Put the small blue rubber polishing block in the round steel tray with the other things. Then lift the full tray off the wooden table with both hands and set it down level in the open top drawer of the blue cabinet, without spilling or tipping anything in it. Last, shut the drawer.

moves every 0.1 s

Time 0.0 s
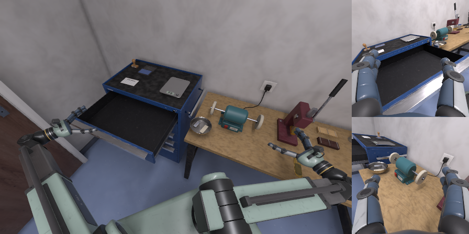C549 R625642340466516593590477537126t500425646i512574647m488574647e621628280 L380641368577508563560525424126t500575645i512426647m488426647e352633314

R500499500t500501500i500499500m500499500 Lt500499500i500501500m500501500
R498499503499501500500t500512500i500488500m500488500 L502500501499499500500t500488500i500512500m500512500
R497499508497502500500 L507500502498499500500i500512500m500512500
R492500519494503500500t500510499i500490499m500490499 L516500505495497501500t500489500i500511500m500511500
R488500531489505501500t500507499i500490499m500490499 L527501508492495501500t500493500i500511500m500511500
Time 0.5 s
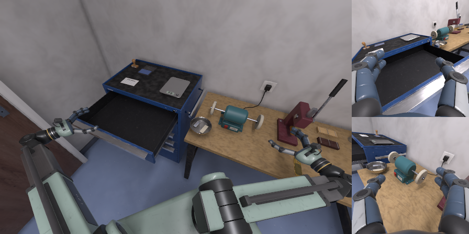C549 R624642344468520593591479536106t500438646i512561647m488561647e620627282 L383641369576510564561523424106t500562646i512439647m488439647e355632314

R483501544485508501500t500506500i500489500m500489500 L540501510489492501500t500494500i500511500m500511500
R480500554481511501500t500506500i500488500m500488500 L551502513486491501500t500495500i500511500m500511500
R477500561479512501500t500506500i500488500m500488500 L557503514484489502500t500494500i500511500m500511500
R476500563478512501500t500507500i500495500m500495500 L561504515483489502500t500493500i500511500m500511500
R476501564478512501500t500508500i500495500m500495500 L561504514483488502500t500492500i500511500m500511500
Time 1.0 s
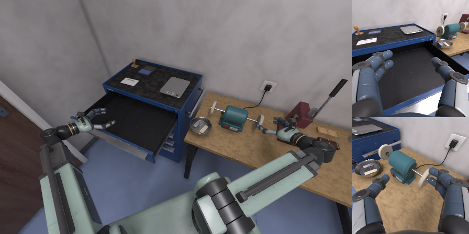C549 R615643367481545587596489527081t500447646i512546647m488546647e606617300 L405643375566526571571508430079t500553646i512456647m488456647e378626313

R476501564478513501500t500509500i500496500m500496500 L562504513483488502500t500491500i500512500m500512500
R476500565479513501500t500502500i500499500m500499500 L562505512482488502500t500491500i500512500m500512500
R476500565479513501500t500504500i500494500m500493500 L562505511482488502500t500491500i500512500m500512500
R476500565479513501500i500499500m500499500 L562507510483488502500t500492500i500512500m500512500
R476500565478513501500t500504500i500499500m500499500 L562508509483489502500t500489500i500512500m500512500
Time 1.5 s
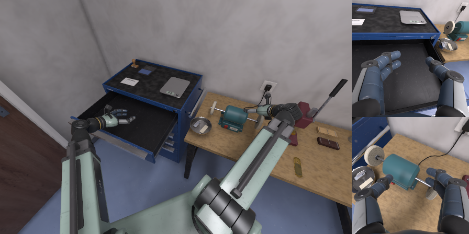C549 R606645393494571571599497511069t500455646i512541647m488541647e593606329 L431646380552546572583494444049t500540646i512473647m488473647e407618314

R476500565478512502500t500503500i500498500m500498500 L562509508483489502500t500488500i500506500m500506500
R476500565478512502500i500501500m500501500 L562510506483489502500t500488499i500505499m500505499
R476502565478512502500 L561510505483488502500t500487499
R476503565478513501500i500501500 L561512503483488502500t500496499i500505499m500505499
R478509561479512501500 L561514501483488502500t500491497i500509498m500509498
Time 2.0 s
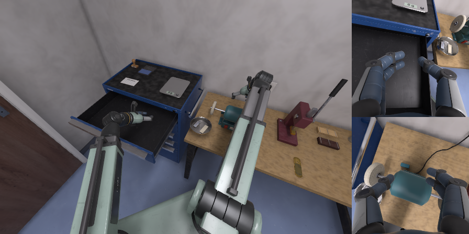C549 R596647420503590544600500493068t500457646i512542647m488542647e584596367 L457652383539565565591484461026t500524645i512481646m488481646e434613317

R480518555480512501500 L561516498483488502500t500497500i500501500m500501500
R485526542482510501500 L560518495482488502500t500490497i500505498m500505498
R490531527485508501500 L559519493482488502500t500500501i500495501m500495501
R494529514488506500500 L558520492482488502500i500496501m500496501
R497526505491505500500 L558520491483488501500t500504502
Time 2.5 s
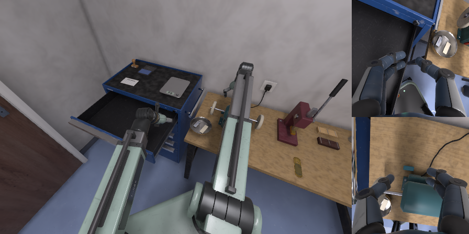C549 R591658434506597521598498481068t500457646i512542647m488542647e578600396 L482660380526581552596480482021t500520645i512481646m488481646e460611323

R498527502491505501500 L558521491483488501500
R500533501490506501500 L557523491483489501500
R500538501491505501500 L549526493483490502500
R499538501 L538529495485491502500
R499531500 L523527497488492501500
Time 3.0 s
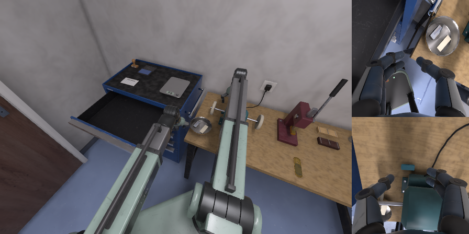C549 R591673434506599510597497475068t500457646i512542647m488542647e578611404 L503671377518592535598481502023t500521645i512480646m488480646e482614331

R499524499 L511522498492495500500
R499514499 L503514498495497500500
R499507499 L500506499498499500500
hold
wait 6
R499498500
